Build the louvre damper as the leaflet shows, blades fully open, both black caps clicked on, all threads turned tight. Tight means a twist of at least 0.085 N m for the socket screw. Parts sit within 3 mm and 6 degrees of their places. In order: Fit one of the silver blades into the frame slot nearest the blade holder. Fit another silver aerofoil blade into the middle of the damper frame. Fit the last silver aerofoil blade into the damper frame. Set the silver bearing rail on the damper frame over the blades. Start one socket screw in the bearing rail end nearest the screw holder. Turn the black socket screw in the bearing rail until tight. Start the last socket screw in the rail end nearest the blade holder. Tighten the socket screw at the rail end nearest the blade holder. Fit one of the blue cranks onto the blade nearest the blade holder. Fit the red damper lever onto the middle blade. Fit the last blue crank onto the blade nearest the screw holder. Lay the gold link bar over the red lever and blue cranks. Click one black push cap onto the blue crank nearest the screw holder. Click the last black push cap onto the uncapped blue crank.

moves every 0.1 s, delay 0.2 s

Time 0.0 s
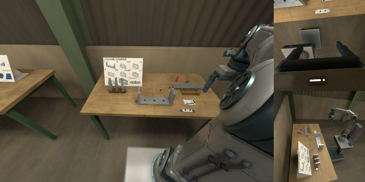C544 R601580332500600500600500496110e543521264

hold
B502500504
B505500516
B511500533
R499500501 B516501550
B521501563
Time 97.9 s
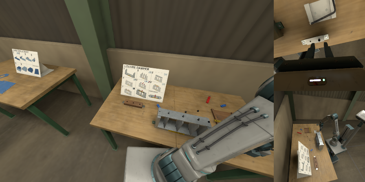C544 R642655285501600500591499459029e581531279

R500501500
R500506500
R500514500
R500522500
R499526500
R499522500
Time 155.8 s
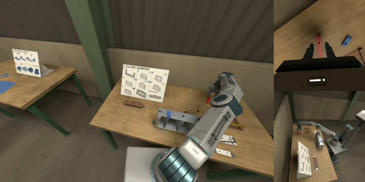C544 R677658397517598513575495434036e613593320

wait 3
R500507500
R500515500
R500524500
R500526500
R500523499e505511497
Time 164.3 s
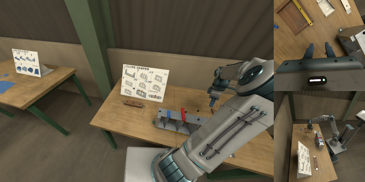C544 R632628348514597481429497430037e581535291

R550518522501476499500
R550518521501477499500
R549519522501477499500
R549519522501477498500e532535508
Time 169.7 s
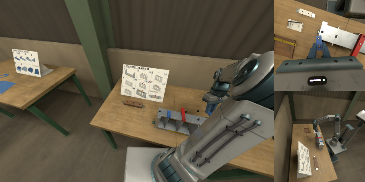C544 R610621327502596473400500493017e563525281

R477510489500518501500
R491510496499509501500
R497505499
R499500500500500500500
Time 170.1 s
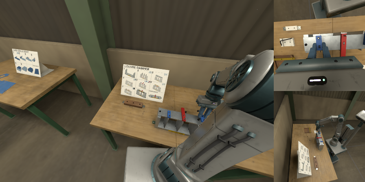C544 R597622320492596474403499525017e553522274

hold
hold
R500503501
R500506501
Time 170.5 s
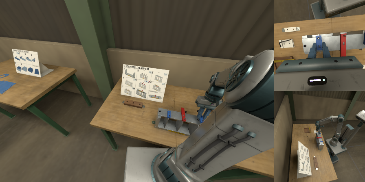C544 R596623320492596474403499526017e553522274

R500507501
R501506500
R500506500
R500507500
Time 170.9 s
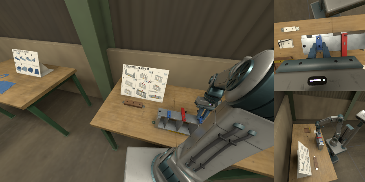C544 R596625320492596473403499526017e554523275

R500509500
R500510500
R500507500
hold
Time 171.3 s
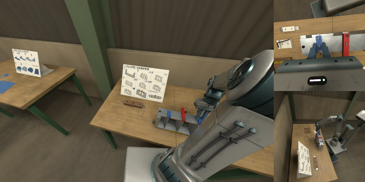C544 R596628320492596473403499526017e556523276

hold
R500501500500500500517
hold
hold
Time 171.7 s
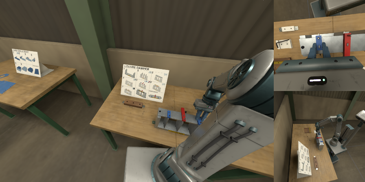C544 R596629320492596474403499526020e556523277

hold
R500494500
R500483500
R508473502501493500500
R523469504503481499500
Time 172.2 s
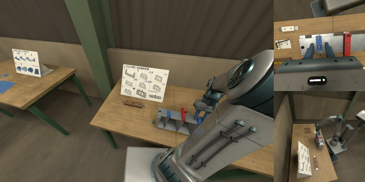C544 R596629320492596474403499526034e556523276

R539478506505472499500
R550492507505469500500
R555507508505469501500
R555514509505470501500e534508508
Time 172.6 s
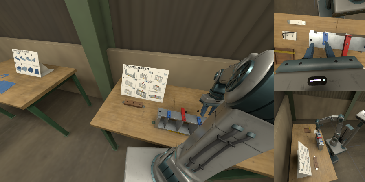C544 R605618322499597477400500504034e554522274

R553518508505472501500
R553520508505474501500
R552522509505474502500
R551523508504474502500
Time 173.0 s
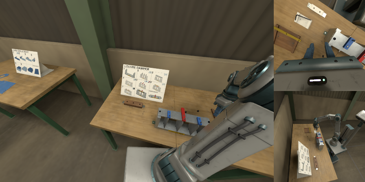C544 R626622325505599484407499463034e567526278

R550523507504475502500
R550524508504475502500
R550524509504475503500e548529500
R549525508503475503500e549534499
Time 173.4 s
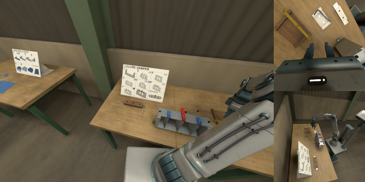C544 R644630328506599491423499436034e583533281

R549526507502475504500
R546526508502475504500
R538526506502479503500
R523525504502487501500
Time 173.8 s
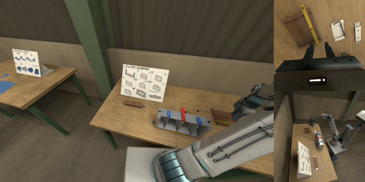C544 R667641331503600498454500411034e602546282

R509519502501494500500
R502509501
hold
R500499499500500500500
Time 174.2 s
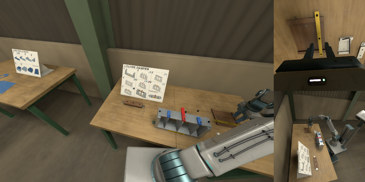C544 R678651333500600501473501404034e613557283

hold
R500500500
R500502500
R500509500
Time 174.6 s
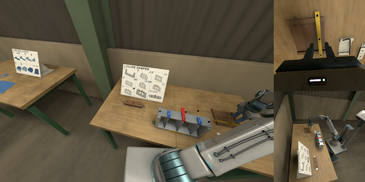C544 R678651333500600501474501403034e613558283

R500518500
R499528500
R499533500e510514501
R500529500
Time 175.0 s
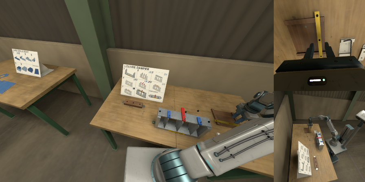C544 R678654333500600501474501403034e614559283

R500521500
R500510500
hold
hold
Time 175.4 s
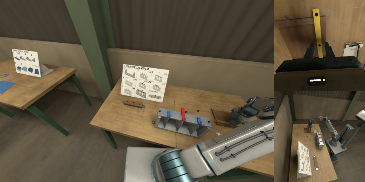C544 R678665333500600501474500404034e617564284

R500500500500500500466
hold
hold
hold
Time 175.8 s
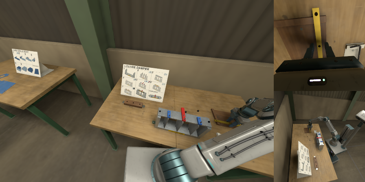C544 R678667333500600501474501404023e618564284

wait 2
R500488500
R499475500
R495460500
R490453499
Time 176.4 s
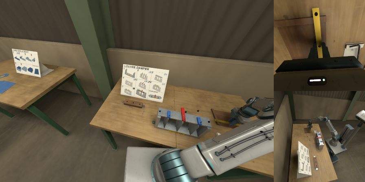C544 R678664333500600501474501404016e617564284

R482450498
R474452496e474467488
R466457495e470466486
R461462495e467467487
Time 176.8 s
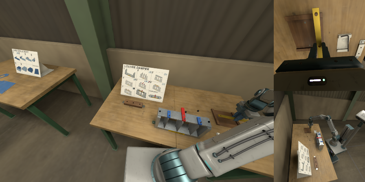C544 R673646332500600501474501403016e610554282

R456468495
R453472495
R451476494
R449479494
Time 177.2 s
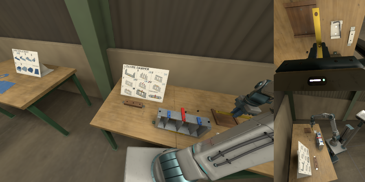C544 R657631330500600501474501403016e597540277

R448483493
R447485493
R447487493
R446488494
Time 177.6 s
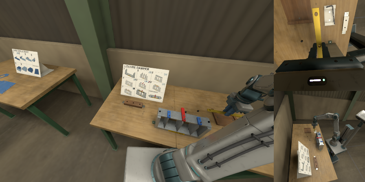C544 R639624328500600501474501403016e578529273

R445489494
R445490493
R446491493
R446492493
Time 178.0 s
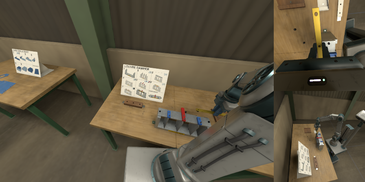C544 R614618325500600501474501403016e558523270

R446493494e443500493
R445495493
R446499493
R449504494
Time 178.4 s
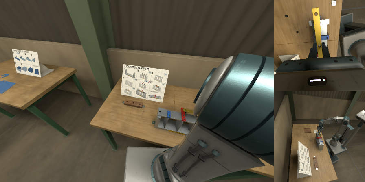C544 R593615322500600501474501403016e535521267

R464511496
R480516498
R493512499
R498505500
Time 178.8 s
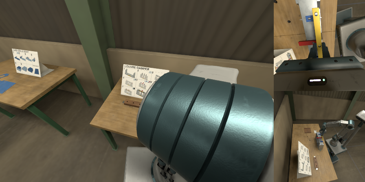C544 R575618320500600501474501403016e517524263

hold
hold
hold
R500502500
R500504500
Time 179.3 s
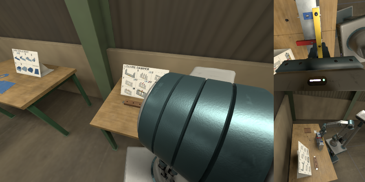C544 R574620320500600501474501403016e517524262

R500506500
R500505500
R500505500
R500506500
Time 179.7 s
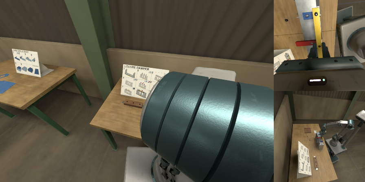C544 R574621320500600501474500403016e518524263

R500507500
R500508500
R500507500
R500507500
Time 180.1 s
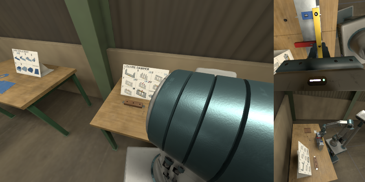C544 R574624320500600501474500403016e520523263

hold
R500502500
hold
hold
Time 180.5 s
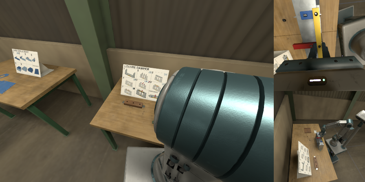C544 R574627320500600501474501403016e521523264

R500501500500500500510
R500501500500500500508
hold
R500500500
R500494500
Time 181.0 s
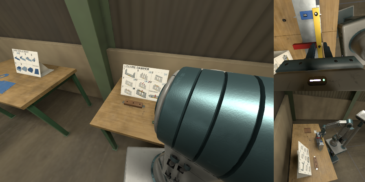C544 R574627320500600501474501403024e522523264

R500483500
R507476508500497500500e495501501
R520476520500493500500
R532486531500491500505
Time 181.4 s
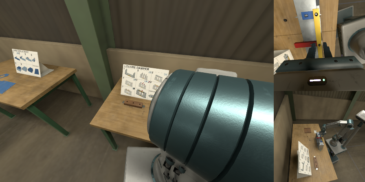C544 R574624320500600501474500403024e520523263

R538498537500490500500
R539508538500490500509
R539513539500491500500
R540516538500491500500
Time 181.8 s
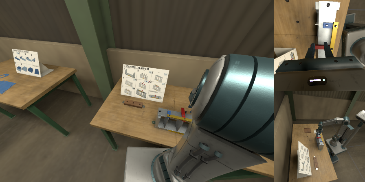C544 R586618333500600501487501401034e534521268

R540517536501491499500
R542518534501491499500
R543518531501491499500
R545520528500491500500
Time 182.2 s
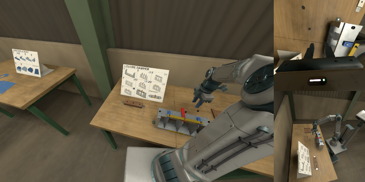C544 R602625347499600501499501400034e564525275

R546522524500491500500
R546526520500491499500e543529518
R543531516501491499500e540530516
R536538512501492499500e535530515
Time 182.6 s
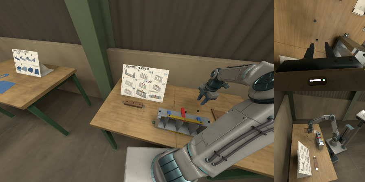C544 R620633358499600500512500401034e585535285

R526545509501492499500e529529515
R515545505500494499500
R507537502500496500500
R502524501
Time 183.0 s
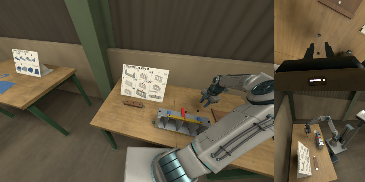C544 R633649363499600501523501403034e600547291

R500511500
hold
hold
hold
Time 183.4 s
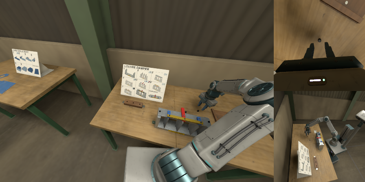C544 R634658363499600501525501403034e604552294

R500507500
R500514499
R500523499
R500526500
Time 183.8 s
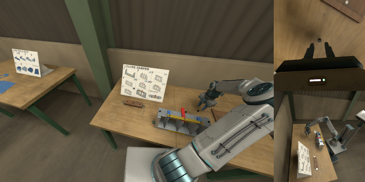C544 R634660363499600501525501403034e604553295

R500522501
R501515500500500499500
hold
R499502500
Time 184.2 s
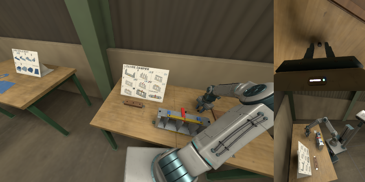C544 R634669363499600500525501403034e606557297

hold
R500500500500500500466
hold
hold
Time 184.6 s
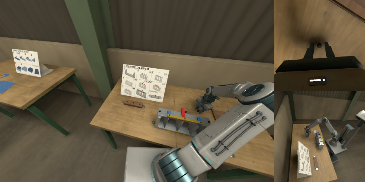C544 R634670363500600501525501403034e607557298

hold
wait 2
R500488500e500496494
R499475499500499500500
R493461492500495500500
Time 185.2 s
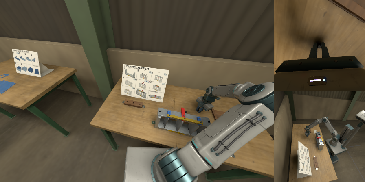C544 R634670363500600501525501403013e607557298

R486455483500490500500
R480454475500487500500
R477456471500486500500e474467466
R474460469499486501500e471469465
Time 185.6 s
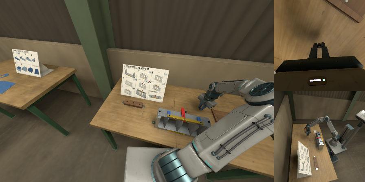C544 R632656360500600501532501405013e602549291

R473461467499486501500e466470466
R472463465499486501500e460470468
R472463465500486500500e453471470
R471464465500485500500
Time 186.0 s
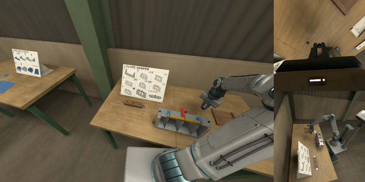C544 R622639348500600501549501413013e590536278

R471464465500485500500
R471466464499485501500
R471469464499485501500
R470472464499484501500e403497521
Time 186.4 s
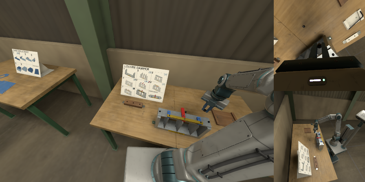C544 R611624334501600502566501425013e567525267

R469475464500483500500
R475489472500485500500
R485505481500489501500
R494510492
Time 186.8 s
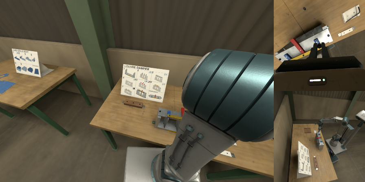C544 R601614321501600502579500439013e529522273

R499505497
hold
hold
hold
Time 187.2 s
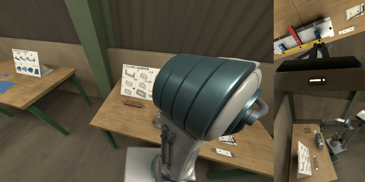C544 R595614314500600502586501449013e523523273

R500512501
R500522501
R501521501
R501511500500500499500
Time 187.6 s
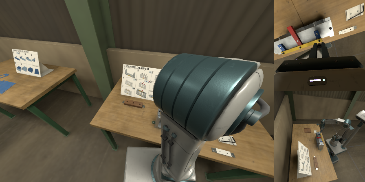C544 R595615314500600502586501449013e524523273

R500506500
R500506500
R500506500
R500506500
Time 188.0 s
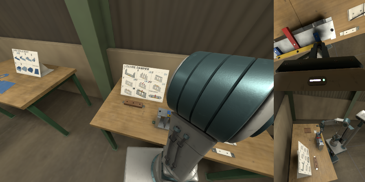C544 R595622314501600502586500449013e528522272

R500506500
R500507500
hold
R500507501
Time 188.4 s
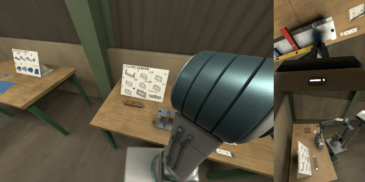C544 R595623315501600502586500449013e529522272

hold
hold
R500504500
R500502500
R500499500
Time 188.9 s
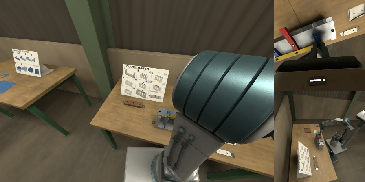C544 R596624315501600501586500450013e530522272

R499497500
hold
hold
hold
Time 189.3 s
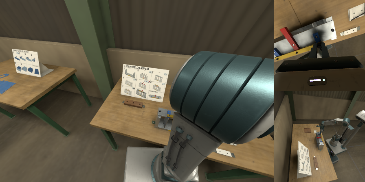C544 R595623314501600502586500449013e529522272

R501502500
R501503500500500500519
hold
R500501500
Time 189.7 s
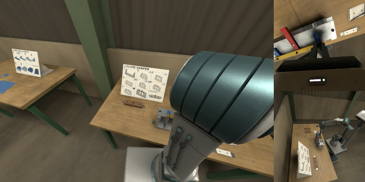C544 R595623314501600501586500449014e529522272

Re498500503
R500499500
R500489500
R500479503
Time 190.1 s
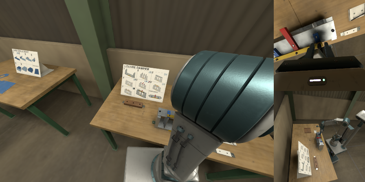C544 R595624314501600502586500450032e529522272

R504479518500500500503
R509487534
R514502544499500501500
R514514547
